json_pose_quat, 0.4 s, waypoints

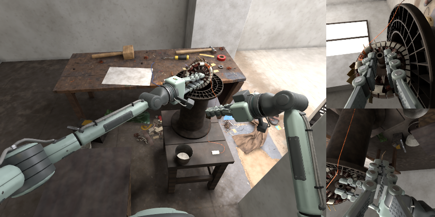R 552 -215 644, 57 45 -69, -62 79 1, 0. L 697 -200 678, 59 -80 -14, -20 3 -98, 15. Camera 148 -8 1090, 70 -7 -71, -9 -100 0
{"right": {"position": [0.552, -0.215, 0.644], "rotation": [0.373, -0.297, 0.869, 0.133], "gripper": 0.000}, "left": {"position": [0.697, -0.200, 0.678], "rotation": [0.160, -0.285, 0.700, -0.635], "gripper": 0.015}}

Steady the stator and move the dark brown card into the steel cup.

{"right": {"position": [0.514, -0.156, 0.495], "rotation": [0.217, -0.385, 0.888, 0.123]}, "left": {"rotation": [0.160, -0.286, 0.699, -0.636], "gripper": 0.000}}
